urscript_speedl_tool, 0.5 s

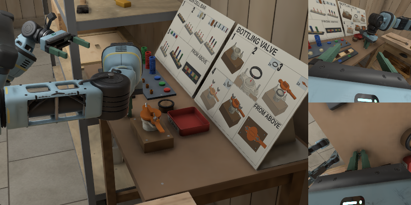R -103 678 1173, 1 100 -1, 98 -1 18, 12. L -290 535 1384, 84 15 -53, -53 -1 -85, 110. Base. Camera 691, -1 48 88, 100 2 0

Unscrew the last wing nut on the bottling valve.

speedl(in_tool([0.000, 0.000, -0.005, 0.00, 0.00, 0.00]), a=5) # right
rq_move(195) # right
speedl(in_tool([0.000, 0.000, 0.000, 0.00, 0.00, 0.00]), a=5) # left
rq_move(0) # left
set_base([0.000, 0.000, 0.000])
